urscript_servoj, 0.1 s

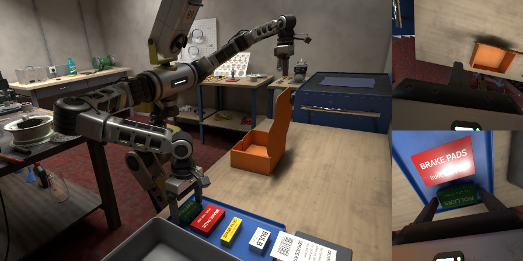R joints 102 74 -120 110 -94 71 -141, 382 -365 28, 0 0 -100, -6 -100 0, 96. L joints 132 50 -113 83 -67 100 -149, 469 307 319, 6 0 -100, 0 -100 0, 0. Torso joints 368. Base. Camera 743 -816 508, -53 76 -37, 83 55 -6
servoj([1.7718, 1.2998, -2.0956, 1.9142, -1.6377, 1.2383, -2.4660]) # right
rq_move(31) # right
servoj([2.3025, 0.8644, -1.9745, 1.4559, -1.1630, 1.7443, -2.5998]) # left
rq_move(255) # left
set_torso([0.368])
set_base([0.000, 0.000, 0.0000])

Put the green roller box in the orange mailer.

servoj([1.7512, 1.2932, -2.0980, 1.9066, -1.6490, 1.2156, -2.4620]) # right
servoj([2.3019, 0.8652, -1.9745, 1.4560, -1.1626, 1.7440, -2.6001]) # left
set_base([0.000, 0.000, 0.0002])
